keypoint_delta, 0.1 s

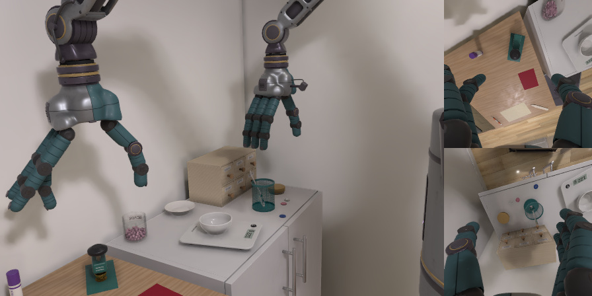R 183 271 1317, 0 100 0, -72 0 -69, 202, tips 0 -119 232, 37 116 235, 0 116 235, -37 116 235. L -299 270 820, 1 100 5, 85 -3 53, 176, tips 0 105 233, 37 -162 208, 0 -99 235, -37 -162 208. Camera 525, -1 23 97, 100 4 0

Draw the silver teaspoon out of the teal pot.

R511469511501499500500499501 L527506525510495465496501568t500494499i500498499m500511499r500498499
